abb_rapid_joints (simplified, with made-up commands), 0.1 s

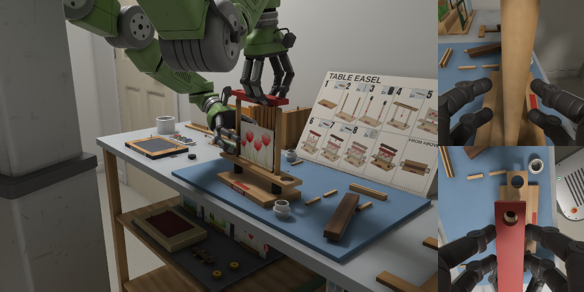R joints -7 -44 81 83 60 -153 -81, 400 -176 251, 9 -5 -99, -87 49 -11, 25, tips 19 -20 146, 18 21 147, -18 20 146, -18 -22 146. L joints -10 31 26 4 98 -114 3, 452 -90 121, -45 -79 -41, -87 49 0, 40, tips 19 28 147, 18 -28 147, -18 -28 146, -18 28 147. Torso joints 789. Base. Camera -356 -483 381, 83 48 -29, 50 -87 -2
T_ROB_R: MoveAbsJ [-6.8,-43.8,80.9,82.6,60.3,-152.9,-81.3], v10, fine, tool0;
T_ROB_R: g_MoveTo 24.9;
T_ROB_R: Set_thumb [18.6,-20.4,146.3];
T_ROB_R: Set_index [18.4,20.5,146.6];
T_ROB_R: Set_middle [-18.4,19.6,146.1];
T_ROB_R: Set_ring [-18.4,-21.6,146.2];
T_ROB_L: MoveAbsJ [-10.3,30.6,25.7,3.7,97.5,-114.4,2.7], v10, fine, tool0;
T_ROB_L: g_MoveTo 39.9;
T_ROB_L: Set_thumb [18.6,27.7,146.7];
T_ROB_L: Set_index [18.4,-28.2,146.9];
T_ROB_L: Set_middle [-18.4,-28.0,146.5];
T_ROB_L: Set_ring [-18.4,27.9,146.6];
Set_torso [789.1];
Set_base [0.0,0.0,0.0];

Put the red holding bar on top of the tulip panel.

T_ROB_R: MoveAbsJ [-6.7,-43.2,78.7,83.5,58.7,-150.8,-84.4], v100, fine, tool0;
T_ROB_R: g_MoveTo 10.0;
T_ROB_R: Set_thumb [18.6,-9.3,142.4];
T_ROB_R: Set_index [18.4,4.0,140.6];
T_ROB_R: Set_middle [-18.4,5.1,141.1];
T_ROB_R: Set_ring [-18.4,-7.9,141.5];
T_ROB_L: MoveAbsJ [-10.3,28.6,27.3,5.5,98.2,-115.4,4.5], v80, fine, tool0;
T_ROB_L: g_MoveTo 29.3;
T_ROB_L: Set_thumb [18.6,22.5,146.7];
T_ROB_L: Set_index [18.4,-22.2,146.9];
T_ROB_L: Set_middle [-18.4,-23.0,146.5];
T_ROB_L: Set_ring [-18.4,23.0,146.6];
Set_torso [787.5];
Set_base [0.1,0.0,0.0];
